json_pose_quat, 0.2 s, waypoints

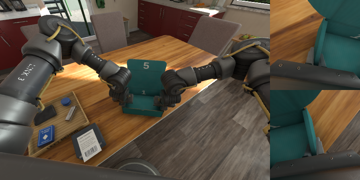R 496 -111 799, 38 0 -92, 0 -100 0, 9. L 497 114 799, 40 0 -92, 0 -100 0, 9. Base. Camera 128 10 1343, 66 8 -75, 12 -99 0
{"right": {"position": [0.496, -0.111, 0.799], "rotation": [0.001, 0.981, 0.000, 0.196], "gripper": 0.009}, "left": {"position": [0.497, 0.114, 0.799], "rotation": [0.001, -0.979, 0.001, -0.202], "gripper": 0.009}, "base": [0.000, 0.000, 0.000]}

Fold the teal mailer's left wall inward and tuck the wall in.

{"right": {"position": [0.495, -0.111, 0.799], "rotation": [0.000, 0.980, 0.004, 0.197], "gripper": 0.000}, "left": {"position": [0.498, 0.113, 0.799], "rotation": [0.002, -0.980, -0.002, -0.199], "gripper": 0.000}, "base": [0.001, 0.000, -0.051]}
